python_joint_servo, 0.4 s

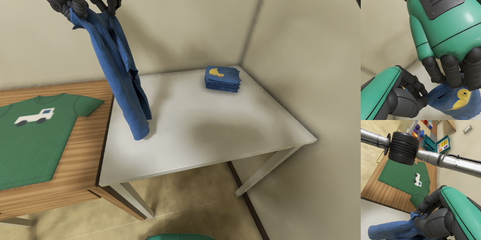R joints 129 3 -71 71 109 -82 -12, 446 156 368, 12 -7 -99, 8 100 -6, 0, tips 15 43 123, 21 56 126, 4 54 125, -13 50 122, -27 52 109. L joints 109 30 -46 60 109 -109 -41, 549 153 355, -6 -9 -99, -2 100 -9, 0, tips 17 -43 123, 21 -58 126, 4 -53 124, -13 -49 122, -27 -51 110. Torso joints 166. Base. Head 0 34. Camera 186 0 406, 68 0 -74, 0 -100 0
right.servo_j([2.254, 0.061, -1.236, 1.234, 1.905, -1.433, -0.202])
right.gripper.move(0.000)
right.move_thumb(0.015, 0.043, 0.123)
right.move_index(0.021, 0.056, 0.126)
right.move_middle(0.004, 0.054, 0.125)
right.move_ring(-0.013, 0.050, 0.122)
right.move_little(-0.027, 0.052, 0.109)
left.servo_j([1.909, 0.525, -0.807, 1.051, 1.911, -1.907, -0.723])
left.gripper.move(0.000)
left.move_thumb(0.017, -0.043, 0.123)
left.move_index(0.021, -0.058, 0.126)
left.move_middle(0.004, -0.053, 0.124)
left.move_ring(-0.013, -0.049, 0.122)
left.move_little(-0.027, -0.051, 0.110)
torso.move(0.166)
base.move(0.000, 0.000, 0.000)
head.move(-0.001, 0.601)

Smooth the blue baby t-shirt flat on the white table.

right.move_thumb(0.016, 0.048, 0.121)
right.move_index(0.021, 0.050, 0.124)
right.move_middle(0.004, 0.053, 0.124)
right.move_ring(-0.013, 0.051, 0.122)
right.move_little(-0.027, 0.053, 0.109)
left.move_thumb(0.018, -0.061, 0.115)
left.move_index(0.020, -0.043, 0.120)
left.move_middle(0.005, -0.049, 0.122)
left.move_ring(-0.013, -0.050, 0.122)
